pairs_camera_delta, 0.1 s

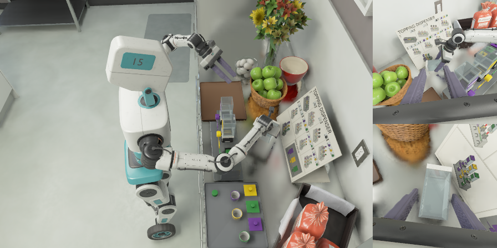R 459 45 1629, 34 20 92, 80 45 -39, 85. L 227 -235 1480, 72 67 18, -52 69 -51, 45. Base. Camera 2283, -4 -61 -79

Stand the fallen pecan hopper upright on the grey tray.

R: position x=+0 y=+0 z=+0 grip=-30 | L: position x=+0 y=+0 z=+0
